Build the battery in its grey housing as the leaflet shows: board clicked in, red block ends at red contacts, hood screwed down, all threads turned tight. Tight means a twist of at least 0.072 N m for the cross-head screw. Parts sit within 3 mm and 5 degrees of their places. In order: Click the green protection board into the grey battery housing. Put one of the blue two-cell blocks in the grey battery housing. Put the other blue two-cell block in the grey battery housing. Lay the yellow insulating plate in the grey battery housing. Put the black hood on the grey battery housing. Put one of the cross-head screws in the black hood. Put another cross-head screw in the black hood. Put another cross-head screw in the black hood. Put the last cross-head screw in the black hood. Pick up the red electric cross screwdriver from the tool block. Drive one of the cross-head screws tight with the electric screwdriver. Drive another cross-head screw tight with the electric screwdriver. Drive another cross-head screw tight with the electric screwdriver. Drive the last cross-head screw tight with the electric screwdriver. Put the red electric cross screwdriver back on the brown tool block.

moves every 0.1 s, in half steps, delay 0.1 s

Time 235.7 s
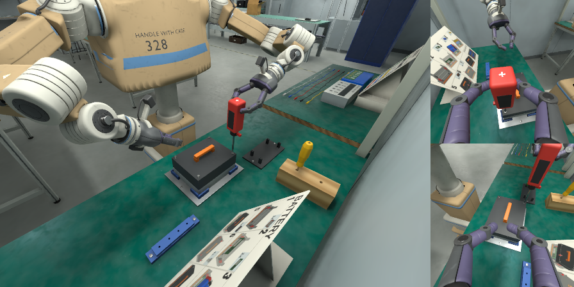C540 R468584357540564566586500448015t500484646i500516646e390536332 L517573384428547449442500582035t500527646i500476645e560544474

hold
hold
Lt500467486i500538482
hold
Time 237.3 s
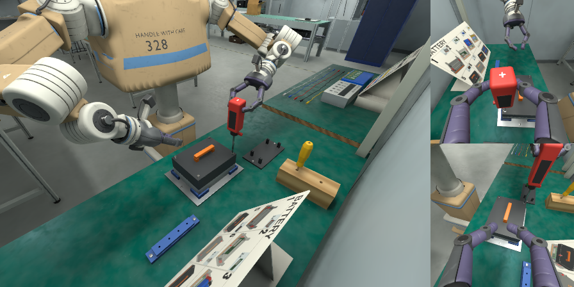C540 R468584357540564566586500448015t500484646i500516646e390536332 L517572385442548434425500567035t500528646i500476645e559551483

L491452511496506500500
L473446532496510500500
L454446554498514499500
L441456570498516499500
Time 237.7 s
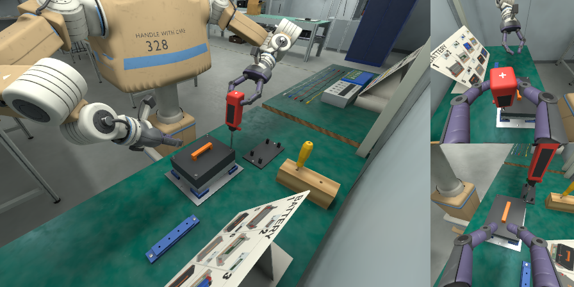C540 R468584357540564566586500448015t500484646i500516646e390536332 L514566387440547436427501569035t500527646i500476645e561549484

L433474578497518501500
L434496576501520503500i500538483
L439510569503520503500i500537485
L453526552505518504500
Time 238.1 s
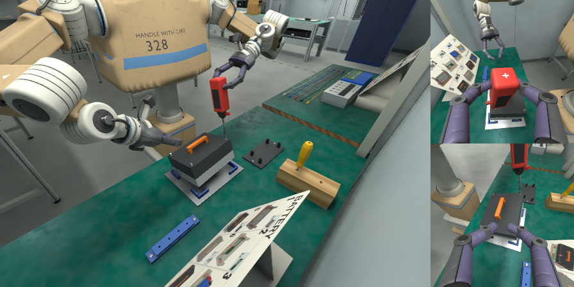C540 R468584357540564566586500448015t500484646i500516646e390536332 L501561401436547439434506575036t500528647i500475643e561551490

L469536530507516505500
L480534515i500542483
L487532510
hold
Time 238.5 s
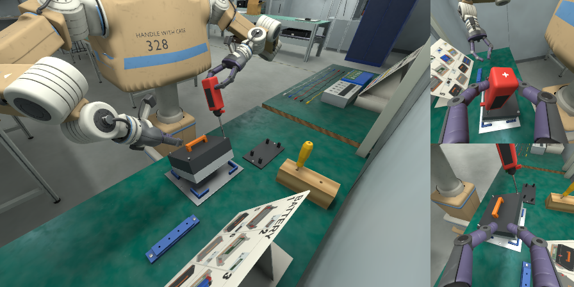C540 R468584357540564566586500448015t500484646i500516646e390536332 L495565407433546441438509578039t500526647i500471644e560554494

L491518509514510508500
hold
L491514511515508506500
hold
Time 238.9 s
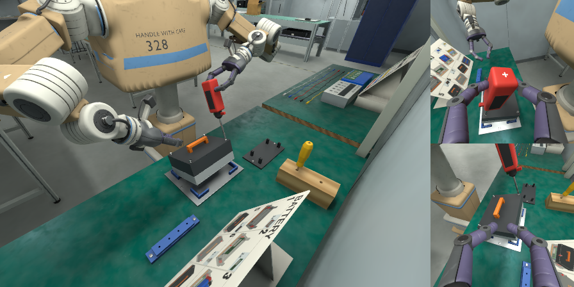C540 R468584357540564566586500448015t500484646i500516646e390536332 L496566407432545442439510578039t500526647i500470644e559555495

hold
hold
hold
hold
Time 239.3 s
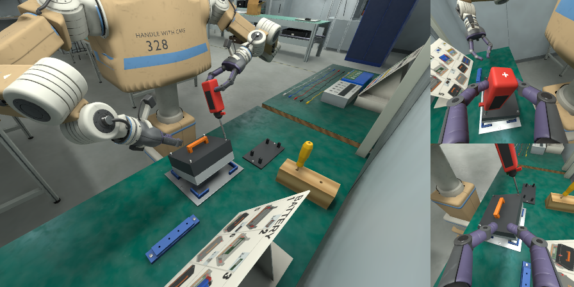C540 R468584357540564566586500448015t500484646i500516646e390536332 L495566407433545442439510578039t500525647i500470644e559555495

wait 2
L491512511522508514500
L488512512530508522500
L485510515535508529500
L484510517538508532500
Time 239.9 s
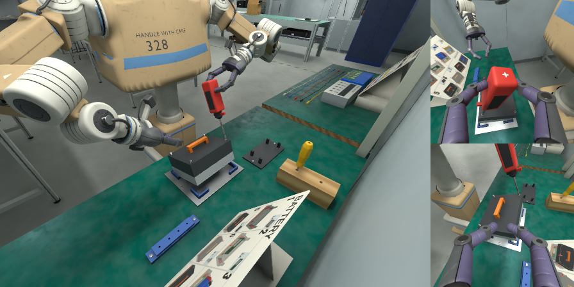C540 R468584357540564566586500448015t500484646i500516646e390536332 L495566407430545444439503579041t500525647i500467645e559555494

L482510516540510533500t500472485i500551480
L481510518542510534500
L480512520544510535500t500474487i500556479
L480514520541510531500t500473486i500558477
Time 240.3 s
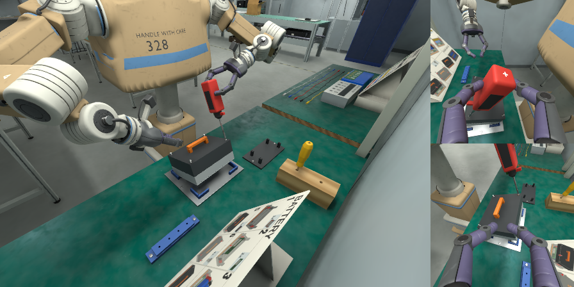C540 R468584357540564566586500448015t500484646i500516646e390536332 L494566408423541450440483578048t500522646i500458646e559556493

L481522518537510525500
L483528519
L483532519
L483534519
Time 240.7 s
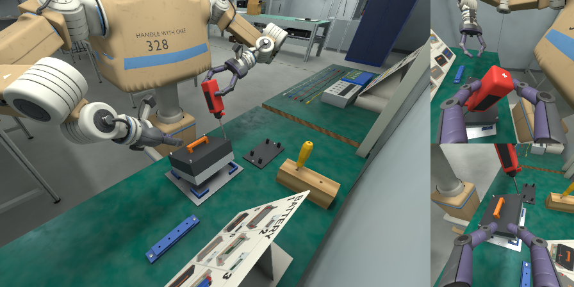C540 R468584357540564566586500448015t500484646i500516646e390536332 L494566408420537453442475578051t500522646i500455646e558556492

L483534519
L484532521
hold
hold
